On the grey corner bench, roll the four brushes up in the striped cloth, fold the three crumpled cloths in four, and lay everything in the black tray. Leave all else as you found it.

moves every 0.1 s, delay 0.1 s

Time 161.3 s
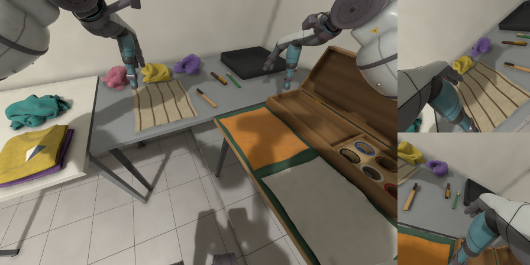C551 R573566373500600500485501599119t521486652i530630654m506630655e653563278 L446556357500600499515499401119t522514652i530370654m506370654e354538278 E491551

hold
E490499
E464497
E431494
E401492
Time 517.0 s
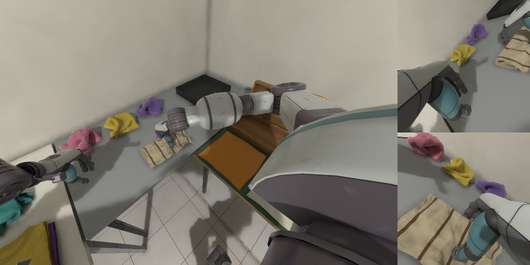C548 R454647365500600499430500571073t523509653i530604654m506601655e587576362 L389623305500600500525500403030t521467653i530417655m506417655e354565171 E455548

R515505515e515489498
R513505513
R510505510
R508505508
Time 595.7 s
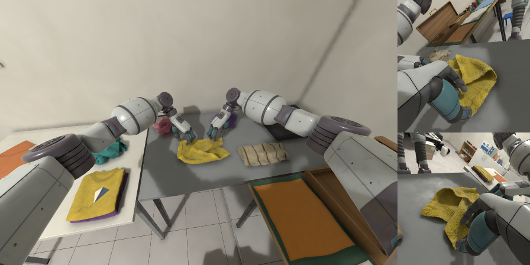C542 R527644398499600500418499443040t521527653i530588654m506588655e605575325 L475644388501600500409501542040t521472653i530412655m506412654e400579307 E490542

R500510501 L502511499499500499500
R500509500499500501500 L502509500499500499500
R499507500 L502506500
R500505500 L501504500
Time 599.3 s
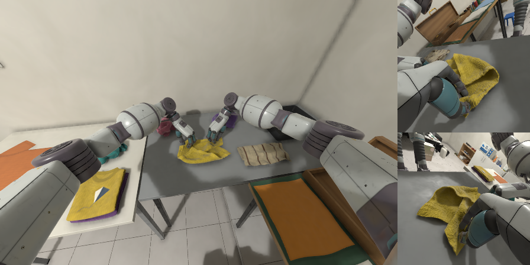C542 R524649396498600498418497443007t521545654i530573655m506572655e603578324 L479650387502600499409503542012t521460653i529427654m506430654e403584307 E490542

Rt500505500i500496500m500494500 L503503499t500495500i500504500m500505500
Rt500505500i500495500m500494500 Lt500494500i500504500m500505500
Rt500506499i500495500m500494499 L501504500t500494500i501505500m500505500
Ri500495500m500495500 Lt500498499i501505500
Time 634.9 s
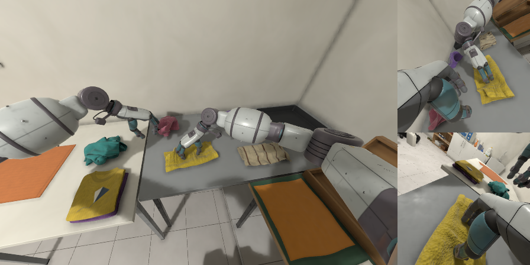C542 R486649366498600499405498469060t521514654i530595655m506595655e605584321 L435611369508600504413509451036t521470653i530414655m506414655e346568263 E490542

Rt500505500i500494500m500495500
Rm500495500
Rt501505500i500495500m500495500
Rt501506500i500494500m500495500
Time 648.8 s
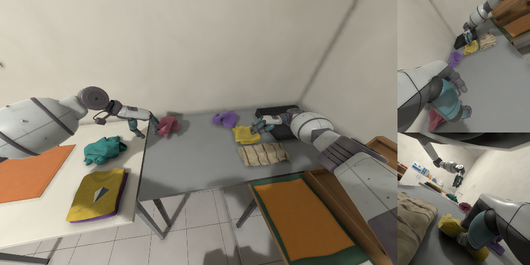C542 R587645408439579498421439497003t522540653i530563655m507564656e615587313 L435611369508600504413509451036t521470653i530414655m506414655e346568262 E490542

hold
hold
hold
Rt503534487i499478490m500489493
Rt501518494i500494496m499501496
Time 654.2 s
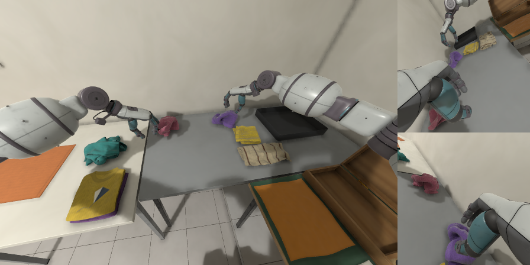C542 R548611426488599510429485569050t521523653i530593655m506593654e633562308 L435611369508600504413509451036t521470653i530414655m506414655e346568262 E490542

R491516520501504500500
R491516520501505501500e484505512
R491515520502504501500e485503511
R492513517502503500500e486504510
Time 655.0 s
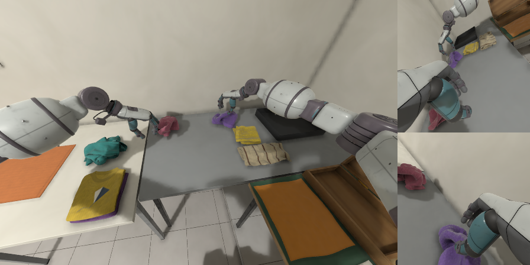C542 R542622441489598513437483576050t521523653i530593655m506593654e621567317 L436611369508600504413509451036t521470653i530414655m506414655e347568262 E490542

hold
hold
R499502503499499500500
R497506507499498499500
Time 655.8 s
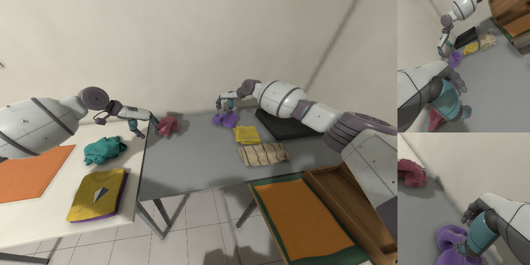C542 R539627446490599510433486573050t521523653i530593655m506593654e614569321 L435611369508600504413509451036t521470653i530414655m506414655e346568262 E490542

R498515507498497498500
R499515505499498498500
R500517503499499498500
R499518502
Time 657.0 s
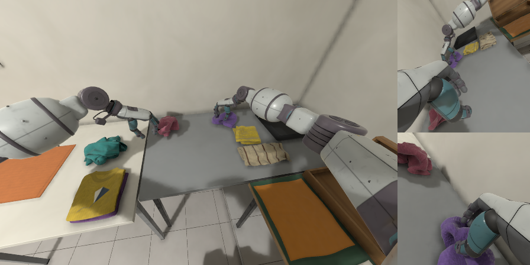C542 R539642449494600506430491571050t521523653i530593655m506593654e603574326 L436611369508600504413509451036t521470653i530414655m506414655e347568262 E490542

hold
Rt500505500i500497500m500497500
Rt500507500i500495500m500495500
Ri500495500m500495500
Rt500505500i500495500m500495500
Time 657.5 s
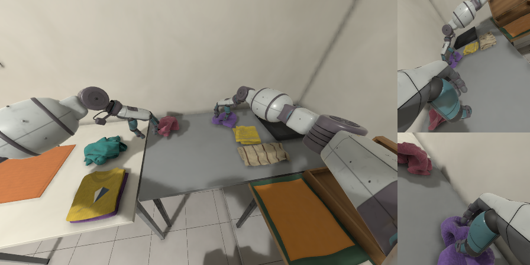C542 R539642449494600506430491571043t521527653i530590655m506591654e603574325 L435611369508600504413509451036t521470653i530414655m506414655e346568262 E490542

Rt500504500i500495500m500495500
Rt500504500i500495500m500495500
Rt500504500i500495500m500495500
Rt500504500i500495500m500495500
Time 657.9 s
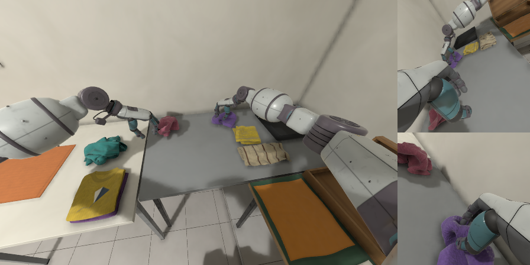C542 R539642449494600506430491571030t522533653i530583655m506583654e603574325 L435611369508600504413509451036t521470653i530414655m506414655e346568262 E490542

Rt500504500i500495500m500495500
Rt500505500i500495500m500495500
Rt500505500i500495500m500495500
Rt500505500i500495500m500495500
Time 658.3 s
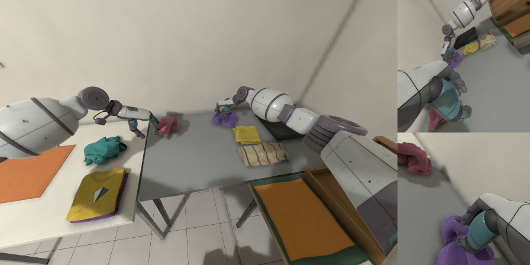C542 R539642449494600506430491571020t522537654i530577655m506578655e603574325 L435611369508600504413509451036t521470653i530414655m506414655e346568262 E490542

Rt500505500i500495500m500495500
Rt500505500i500494500m500495500
Rt499506500i500494500m500494500
Rt499506500i500494500m500494500
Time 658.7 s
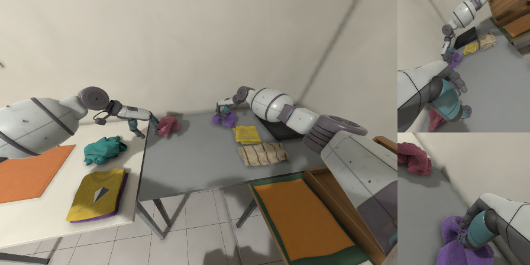C542 R539642449494600506430491571008t522543654i530571655m506572655e603574325 L435611369508600504413509451036t521470653i530414655m506414655e346568262 E490542

Rt500506499i500493499m500494499
Rt500508499i500492499m500494499
Rt500504499m500494499
Rt500511497i499492497m500497498
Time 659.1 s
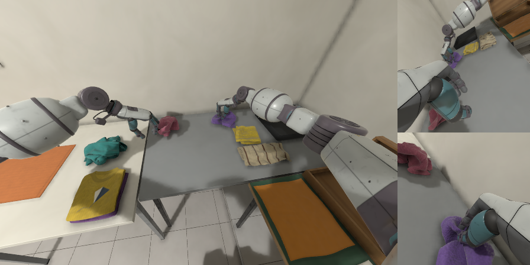C542 R539642449494600506430491571002t521544655i530567656m506566655e603574325 L435611369508600504413509451036t521470653i530414655m506414655e346568262 E490542

Rt502526491i499483493m501492496
Rt504539484i498477489m501488494
Rt505543481i498475488m501487493
hold
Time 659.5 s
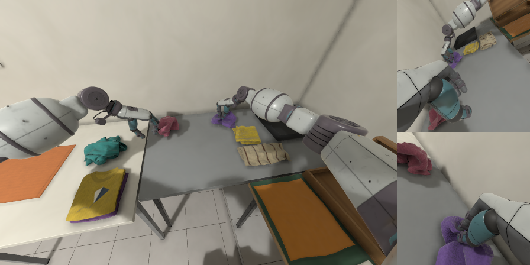C542 R539642449494600506430491571000t521543655i531563655m506563654e603574325 L435611369508600504413509451036t521470653i530414655m506414655e346568262 E490542

Rm501489494
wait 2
R499493500
R498485500
R496475499
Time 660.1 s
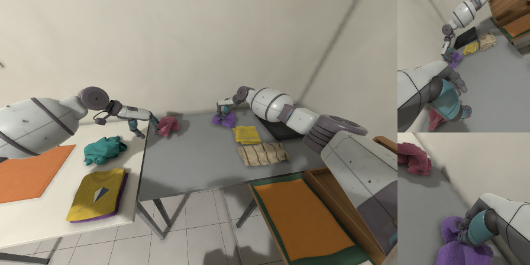C542 R538641449494600506430491571000t521545655i530564655m506563654e603574325 L435611369508600504413509451036t521470653i530414655m506414655e346568262 E490542

R494471498
R492467498
R492468499
R491469497500498500500e503485502
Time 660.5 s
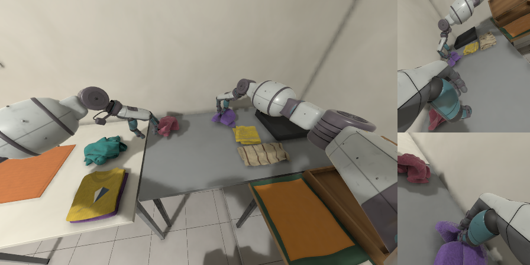C542 R536629448494600506430491571000t521545655i530564655m506563654e605569326 L435611369508600504413509451036t521470653i530414655m506414655e346568262 E490542

R489469496501496501500e503485502
R487469493501496501500
R486469490500496501500
R485470488500495501500
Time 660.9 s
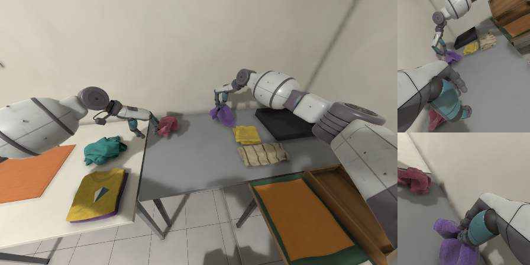C542 R531616446493599507427490568000t521545655i530564655m506563654e607564326 L435611369508600504413509451036t521470653i530414655m506414655e346568262 E490542

R484470487501495501500
R484472485501495501500
R484473484500495502500e506490498
R484476483500496502500
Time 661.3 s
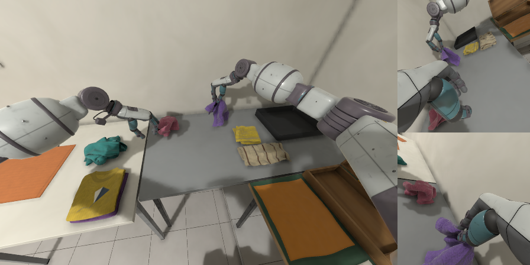C542 R525603441491599508423488562000t521545654i530565655m506563654e609560326 L435612369508600504413509451036t521470653i530414655m506414655e346568262 E490542

R485478483501496501500
R486482482501495501500
R488484482500495501500
R489485481499495501500
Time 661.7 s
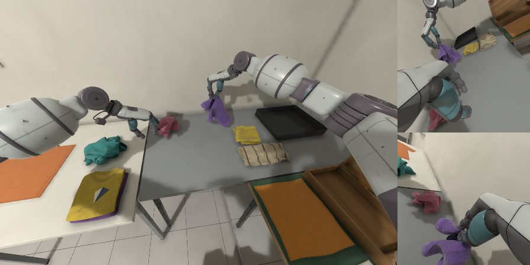C542 R518594434489599509419486557000t521545654i530565655m506563654e611557325 L435611369508600504413509451036t521470653i530414655m506414655e346568262 E490542

R489484479500495501500
R489485477500495501500
R490485475500496500500e510492495
R491486473500496500500
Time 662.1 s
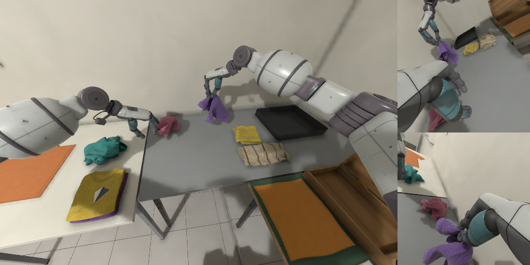C542 R513587425487599508415485551000t521545654i530565655m506563654e614556323 L435611369508600504413509451036t521470653i530414655m506414655e346568262 E490542

R492487471500495501500
R492489470499495501500
R492489469499495501500
R492490467500495501500e513496491
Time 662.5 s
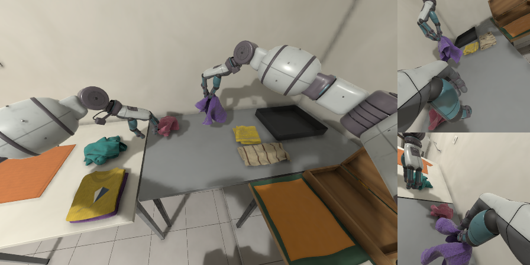C542 R509582412486599508412484546000t521545654i530565655m506563654e619553321 L435611369508600504413509451036t521470653i530414655m506414655e346568262 E490542

R493491465500495501500
R494492464500495501500
R494494463499495500500
R495496467499496500500
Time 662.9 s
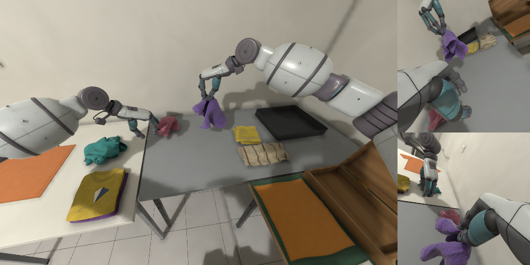C542 R506578396485599507409483538000t521545654i530565655m506563654e626553316 L435611369508600504413509451036t521470653i530414655m506414655e346568262 E490542

R496497472500497501500
R497499478500497501500e509497493
R498499484
R499499492499499500500
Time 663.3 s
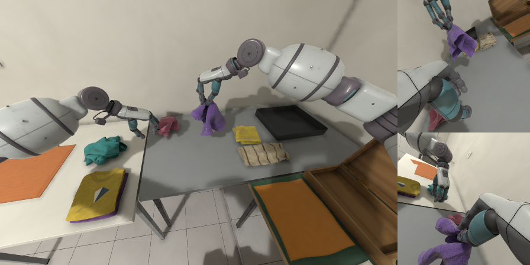C542 R504576384484598507408482534000t521545654i530565655m506563654e630551313 L435611369508600504413509451036t521470653i530414655m506414655e346568262 E490542

hold
hold
hold
hold
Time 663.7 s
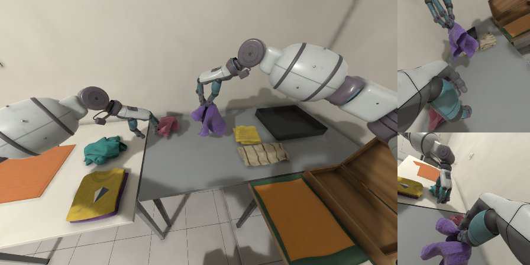C542 R504576383484598506408483534000t521545654i530565655m506563654e630552312 L436611369508600504413509451036t521470653i530414655m506414655e346568262 E490542

hold
hold
hold
hold
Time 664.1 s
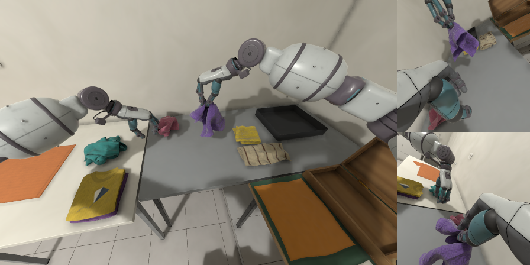C542 R504576383484598506408483534000t521545654i530565655m506563654e630552313 L435611369508600504413509451036t521470653i530414655m506414655e346568262 E490542

hold
hold
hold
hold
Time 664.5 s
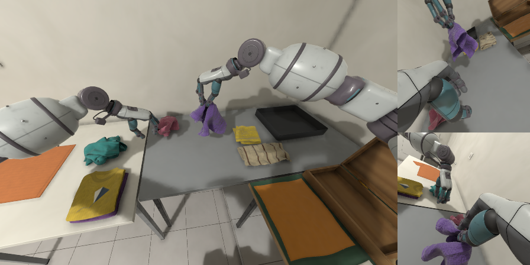C542 R504576383484598506408483534000t521545654i530565655m506563654e630552313 L435611369508600504413509451036t521470653i530414655m506414655e346568262 E490542

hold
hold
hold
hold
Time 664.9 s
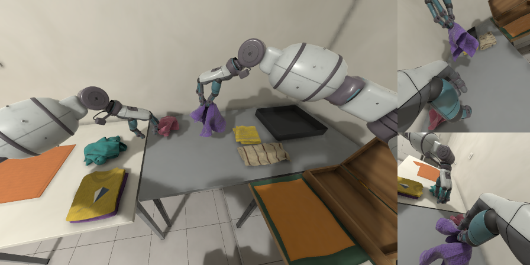C542 R504576383484598506408483534000t521545654i530565655m506563654e630552313 L435611369508600504413509451036t521470653i530414655m506414655e346568262 E490542

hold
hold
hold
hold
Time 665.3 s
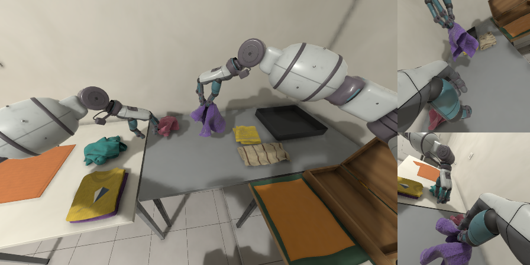C542 R504576383484598506408483534000t521545654i530565655m506563654e630552313 L435611369508600504413509451036t521470653i530414655m506414655e346568262 E490542

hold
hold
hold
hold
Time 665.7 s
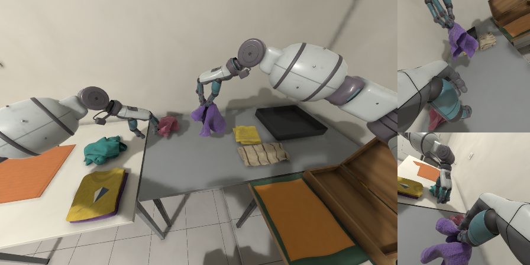C542 R504576383484598506408483534000t521545654i530565655m506563654e630552313 L435611369508600504413509451036t521470653i530414655m506414655e346568262 E490542

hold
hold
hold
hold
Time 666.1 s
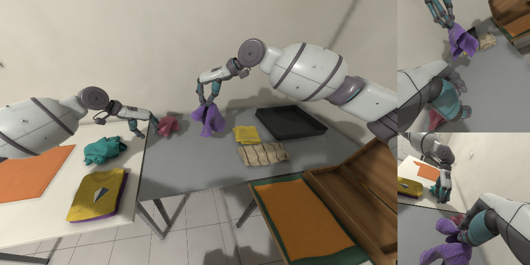C542 R504576383484598506408483534000t521545654i530565655m506563654e630552313 L435611369508600504413509451036t521470653i530414655m506414655e346568262 E490542

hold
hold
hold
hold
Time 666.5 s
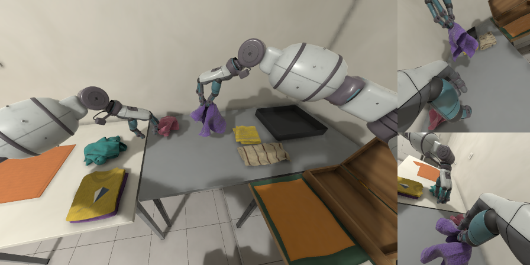C542 R504576383484598506408483534000t521545654i530565655m506563654e630552313 L435611369508600504413509451036t521470653i530414655m506414655e346568262 E490542

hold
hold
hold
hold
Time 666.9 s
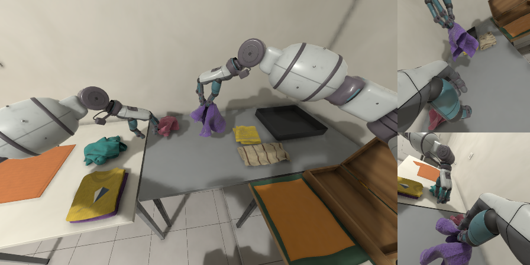C542 R504576383484598506408483534000t521545654i530565655m506563654e630552313 L435611369508600504413509451036t521470653i530414655m506414655e346568262 E490542

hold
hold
R500497500 L503498500501501497500t500501500i500499500m500499500
R500494500 L506495500503501494500t500502500i500498500m500498500
R500490499 L509492500505502490500m500498500
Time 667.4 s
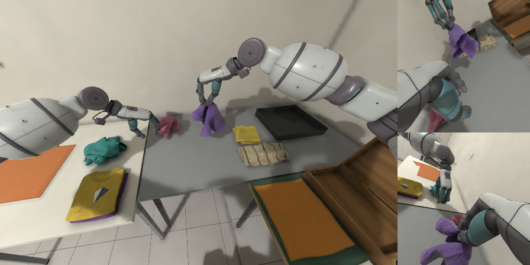C542 R504576383484598506408483534000t521545654i530565655m506563654e630551313 L436611369511599505413512452037t521470653i530413655m506414655e346569262 E490542

R500488499 L511489501506503487500
R500487500 L513490501507504486500
R500488500 L514490501507504486500
R500488500500499500500 L515491501507504486500
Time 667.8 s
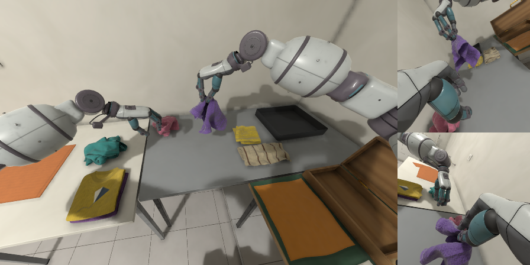C542 R504571383484598506408483534000t521545654i530565655m506563654e630550313 L442606370529595513415532458040t521472653i530412655m506412655e346574259 E490542

R500488500 L515491501507504485500
R500488500 L515493501506504485500
R499489500 L516494502506503485500e508524496
R500489500 L516494502507503486500
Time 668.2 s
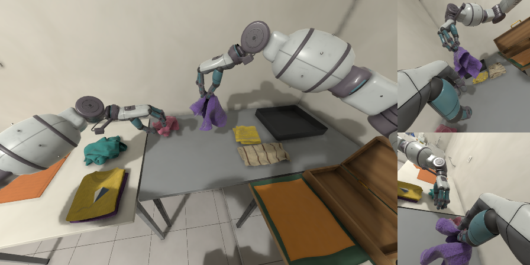C542 R504566383484598506407482533000t521545654i530565655m506563654e629548314 L450602370549585519422552466040t521472653i530412655m506412655e348583256 E490542

R500489500 L517495502507504486500
R500489500 L518496502506504485500
R500490500 L518497502506504485500
R501491500 L518497502505503485500
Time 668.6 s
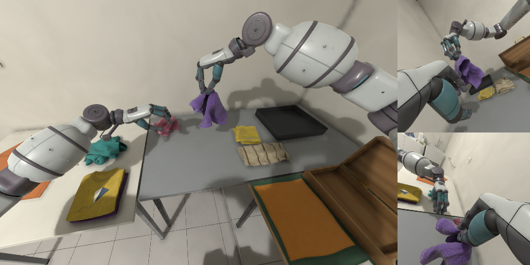C542 R504561383484598506407482533000t521545654i530565655m506563654e628547315 L457599371566571524433571476040t521472653i530412655m506412655e354595256 E490542

R500491500 L519498502504503484500e525533502
R500491500 L520498502504503484500
R500491500 L520498503505503485500
R500492500 L521499503505504485500
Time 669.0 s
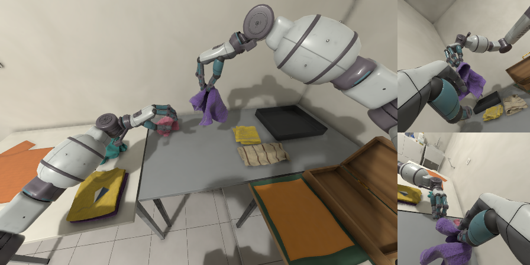C542 R504558383484598506407483534000t521545654i530565655m506563654e627545315 L466597372582552525450585484040t521472653i530412655m506412655e364609257 E490542

R500491500 L521499503504504485500e541538505
R500492500e500493501 L522500503504503485500e548540504
R500492500 L523500502504503485500e553539504
R501492500 L521500502504503486500e552533504
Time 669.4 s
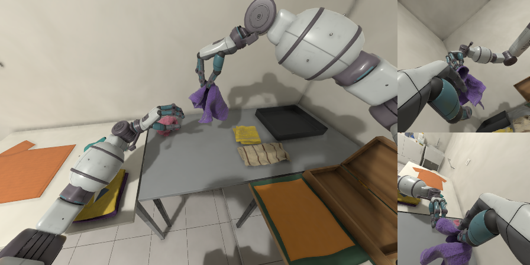C542 R504553383484598506407483534000t521545654i530565655m506563654e627543316 L477595373593529523472596493040t521472653i530412655m506412655e387629259 E490542

R501495499 L518501502503503489500e543524504
R500497500 L513501502502502492500e533516503
R499497500 L509500502502501494500e525511502
L505501500
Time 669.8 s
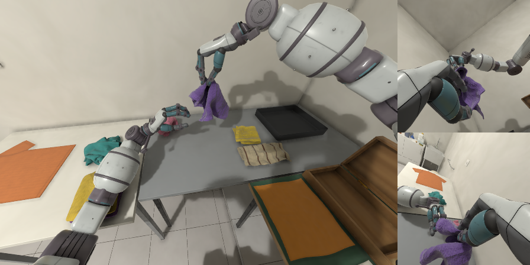C542 R504552383484598506407482534000t521545654i530565655m506563654e627542316 L482595374596516521484599497040t521472653i530412655m506412655e400636260 E490542

L502501500500500499500
hold
L500500500
hold
